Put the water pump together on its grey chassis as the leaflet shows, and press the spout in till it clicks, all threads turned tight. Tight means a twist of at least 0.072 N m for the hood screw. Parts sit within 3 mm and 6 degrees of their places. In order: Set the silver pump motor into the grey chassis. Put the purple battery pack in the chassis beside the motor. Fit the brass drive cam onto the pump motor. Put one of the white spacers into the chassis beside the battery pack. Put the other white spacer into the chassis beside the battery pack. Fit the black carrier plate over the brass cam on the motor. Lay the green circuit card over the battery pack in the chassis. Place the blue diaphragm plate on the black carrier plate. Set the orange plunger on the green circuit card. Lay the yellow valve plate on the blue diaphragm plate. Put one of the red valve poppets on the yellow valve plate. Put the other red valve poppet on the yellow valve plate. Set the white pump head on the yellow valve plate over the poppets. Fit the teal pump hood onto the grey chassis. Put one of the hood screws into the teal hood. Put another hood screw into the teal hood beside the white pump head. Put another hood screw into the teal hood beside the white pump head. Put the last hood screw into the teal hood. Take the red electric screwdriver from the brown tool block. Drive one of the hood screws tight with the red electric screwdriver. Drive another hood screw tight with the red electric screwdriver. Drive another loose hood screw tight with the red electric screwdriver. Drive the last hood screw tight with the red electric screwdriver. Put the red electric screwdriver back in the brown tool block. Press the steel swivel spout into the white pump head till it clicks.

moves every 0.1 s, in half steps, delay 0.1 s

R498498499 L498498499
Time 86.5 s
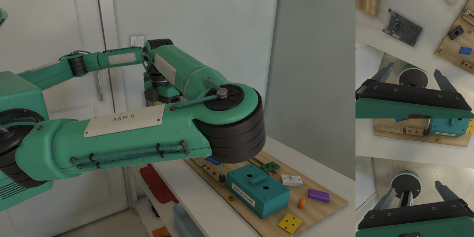C523 R484575416501600501570500428110e515536330 L469590520500600500570500428110e376547529

R498494499 L498494499
R498482499e501486503 L497482501e503486499
R496468500e500468504 L496466500e503470499
R496454500e500458504 L496452498e503460499
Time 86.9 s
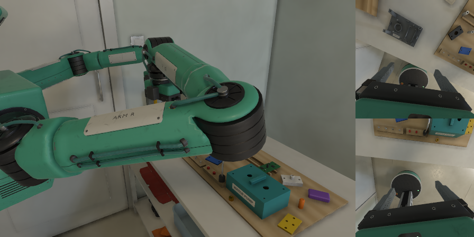C523 R484573416500600501570500428110e515535330 L469588520499600500570500428110e376546529

R496446498e500458504 L496448498e505458498
R498446499e500456504 L498448499e505456498
R498454499e500458504 L498454499e505458498
R496458500e500460504 L498458499e505462498
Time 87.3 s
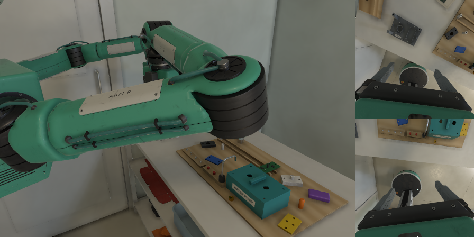C523 R484563416500600501570500428110e514526330 L469578520500600500570500428110e376537529

R496462500e500462504 L497462501e503464499
R497462501e503464503 L496462500e503464499
R498458499e503460503 L496458498e503462499
R498452499e501456503 L496452498e505456498
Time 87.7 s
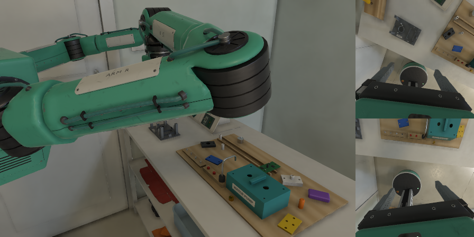C523 R484555416500600501570500428110e515517330 L469570520500600500570500428110e376528529

R496454498e501456503 L496454498e505458498
R496464498e501460503 L496464500e503462499
R496478500e501472503 L497480501e504474500
hold
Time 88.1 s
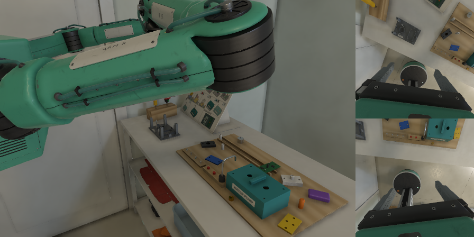C523 R484547416500600501570500428110e515508330 L469562520500600500570500428110e376519529

R498498499 L498498499
hold
hold
hold
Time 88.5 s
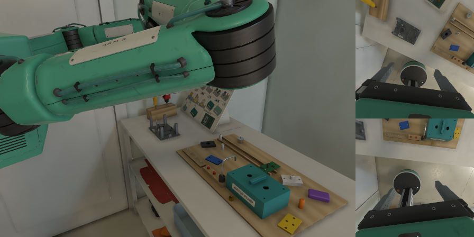C523 R484547416500600501570500428110e515507330 L469562520499600500570500428110e376518529

hold
L496504498500502500500
L499514493500504500500
L499526487500508500500e504526500
